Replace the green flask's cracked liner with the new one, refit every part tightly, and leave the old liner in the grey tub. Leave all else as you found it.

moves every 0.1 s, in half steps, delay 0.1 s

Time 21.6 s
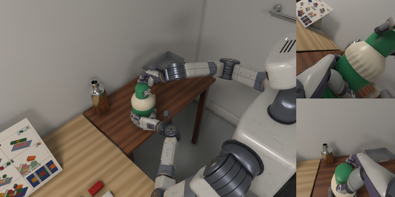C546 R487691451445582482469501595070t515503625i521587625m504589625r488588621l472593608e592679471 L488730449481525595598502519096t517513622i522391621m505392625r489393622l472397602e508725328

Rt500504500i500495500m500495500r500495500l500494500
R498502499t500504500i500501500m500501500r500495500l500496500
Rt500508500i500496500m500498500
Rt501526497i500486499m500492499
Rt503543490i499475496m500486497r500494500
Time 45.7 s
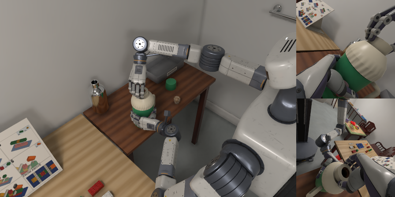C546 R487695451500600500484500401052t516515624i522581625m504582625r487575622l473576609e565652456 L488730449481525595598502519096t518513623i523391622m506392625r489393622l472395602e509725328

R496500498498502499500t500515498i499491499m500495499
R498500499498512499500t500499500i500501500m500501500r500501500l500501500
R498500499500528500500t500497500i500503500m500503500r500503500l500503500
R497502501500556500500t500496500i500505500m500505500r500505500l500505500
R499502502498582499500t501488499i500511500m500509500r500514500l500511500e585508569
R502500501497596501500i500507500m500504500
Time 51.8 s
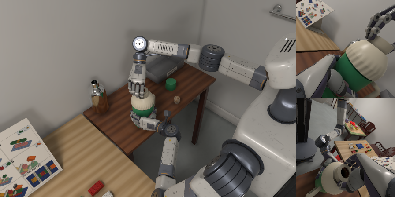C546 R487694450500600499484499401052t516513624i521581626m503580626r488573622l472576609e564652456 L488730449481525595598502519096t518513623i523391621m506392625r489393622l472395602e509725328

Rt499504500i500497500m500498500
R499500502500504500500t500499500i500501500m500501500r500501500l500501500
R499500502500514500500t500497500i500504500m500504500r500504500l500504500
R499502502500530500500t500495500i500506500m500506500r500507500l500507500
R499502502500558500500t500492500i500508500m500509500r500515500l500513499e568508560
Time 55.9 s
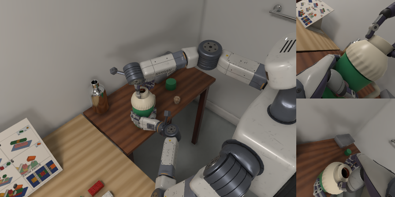C546 R487695450500600499535501594054t515513624i521582625m504582625r488577622l473579609e558642447 L488730449481525595598502519096t518513623i523391621m506392625r489393622l472395602e509725328

R501500503500400500500t500520497i500487499e566476572
R501500503499384502500m501492499
R501500503499382502500
R499500502499382502500e585502569
R499500502500384500500
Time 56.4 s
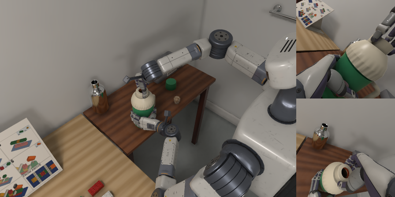C546 R487694450500600499456501590053t516513625i521581625m503581625r488576622l472577609e573639464 L488730449481525595598502519096t518513623i523391621m506392625r489393622l472395602e509725328

R499500502499384502500e576512548
R499500502499390502500e561512535
R498500504499402502500
R496500503499412502500
R496500503499416502500t498520497
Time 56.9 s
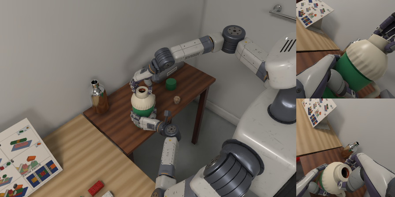C546 R487694450501600500401501514053t516513625i521581625m504581625r488576622l472577609e589641474 L488730449481525595598502519096t518513623i523391621m506392625r489393622l472395602e509725328

R496500503499416502500
R496500503499416502500e476532489 Le501502498
R496500503497410501500
R497500501497404501500
R497500501497402501500e420516450
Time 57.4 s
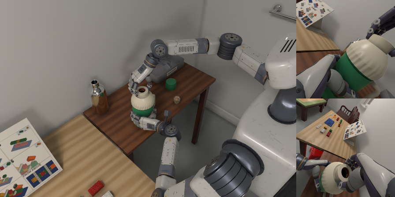C546 R487694451500600500418500442053t516513625i521581626m504581625r488576622l472577609e586650473 L488730449481525595598502519096t518513623i523391621m506392625r489393622l472395602e509725328

R497500501500404500500
R496500500500410500500
R496500498498436499500
R498500499498470499500
Rt497520497
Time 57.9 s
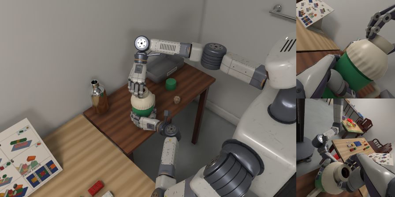C546 R487694451499600500481500402053t516513625i521581626m504581625r488576622l472577609e566651457 L488730449481525595598502520096t518513623i522391621m505392625r489393622l472395602e509725329

hold
hold
Rt498513498i500492499m501495499
R498502499500502500500t500503500i500498500m500499500
R498502499498512499500t500498500i500502500m500502500r500502500l500502500
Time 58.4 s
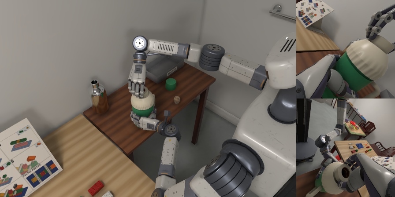C546 R487694451500600500484500401053t516513625i521581626m504581625r488576622l472577609e564651456 L488730449481525595598502519096t518513623i522391621m506392625r489393622l472395602e509725328

R500500500498526499500t500497500i500504500m500504500r500504500l500504500
R499502502500556500500t500493500i500507500m500507500r500509500l500508500e563506559
R499502502500582500500t500492500i500506500r500512500l500511499
R501500503498594499500t500495500
R500498500497598501500t500499500e582470551 Le501498498
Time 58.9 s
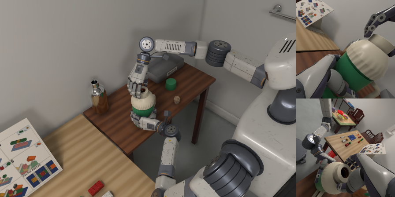C546 R487694451500600501457501410065t516507625i522587626m504587626r488582622l472584609e576652466 L488730449481525595598502519096t518513623i523391621m506392625r489393622l472395602e509725328

R498500499499596502500l500502500
R500500500499590502500
R500502500497584501500l500501500e527438508
R498500499498582499500
R498500499498582499500e493462492
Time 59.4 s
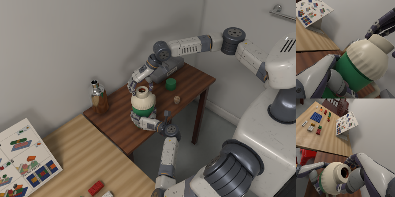C546 R487694451500600500403500477069t515504625i522589626m504589626r488589622l472591609e590641475 L488730449481525595598502519096t518513623i523391621m506392625r489393622l472395602e509725328

R498500499500582500500e483508493
R499502502500592500500e466522486
R498502504500604500500
R497500501500612500500
R496498500501616498500e420486443
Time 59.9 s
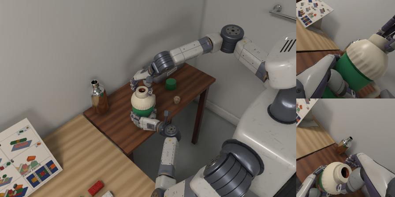C546 R487694451500600499415500553069t515504625i521589626m504589626r488589622l472591608e585639471 L488730449481525595598502519096t518513623i523391621m506392625r489393622l472395602e509725328

R497500501499616497500
R499500502499614497500e417500427
R500502500499614497500
R500502500499610497500
R501504498499578497500
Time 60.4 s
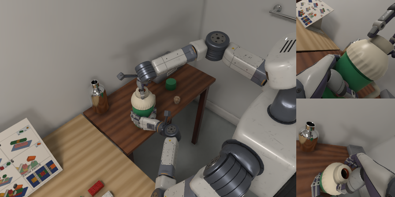C546 R487694451499600499500501600069t515504625i521589626m504589626r488589622l472591608e565638455 L488730449481525595598502519096t518513623i523391621m506392625r489393622l472395602e509725328

R501502498499536497500
hold
hold
hold
Rt500504500i500496500m500495500r500496500l500495501
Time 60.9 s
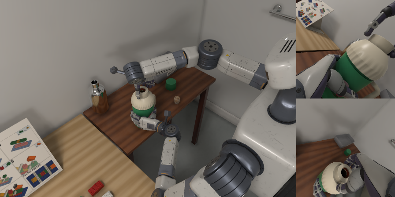C546 R487694450500600499535501594069t515504625i521589626m504589626r488589622l472591608e558641447 L488730449481525595598502519096t518513623i523391621m506392625r489393622l472395602e509725328

hold
Ri500496500m500495500r500496500l500495500
Rt499504500i500496500m500495500r500495500l500496500
Ri500495500m500495500l500496500
Rt500503500i500495500m500495500r500495500l500495500
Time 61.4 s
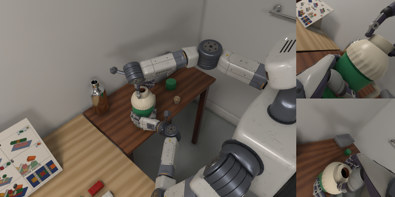C546 R487694450500600499535501594058t515509625i521584626m504582626r488583622l472584609e558641447 L488730449481525595598502519096t518513623i523391621m506392625r489393622l472395602e509725328

Rt500504500i499500500m500500499r500495500l500496500
Rt500502500i499499500m500499500r500495500l500496500
Rt501513499i500493499m500496499
Rt502523496i500487498m500492498
R497502501500482500500t502528495i500484498m500490498
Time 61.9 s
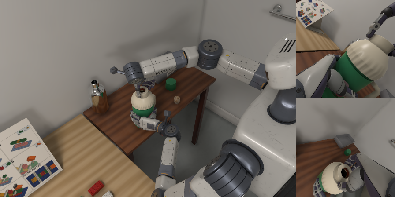C546 R487694450500600499535501594055t515512625i521582625m504581626r488577622l472578609e558641447 L488730449481525595598502519096t518513623i523391621m506392625r489393622l472395602e509725328

R497500501500440500500e538480543
R498500504500402500500t501528494i500482498m501488498r500497500l500498500
R501500503499386502500
R499500502499382502500e586486576
R499500502499382502500
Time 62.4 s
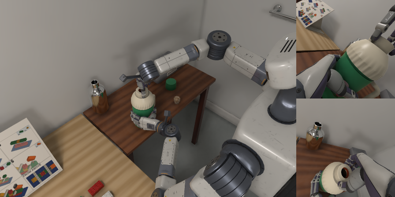C546 R487694450500600499468501595052t515513625i522581625m504580625r488574622l472576609e569638459 L488730449481525595598502519096t518513623i522391621m506392625r489393622l472395602e509725328

R497500501499382502500
R499500502499384502500e577518551
R499500502499390502500e561508535
R497500501501402503500
R497500501499410502500
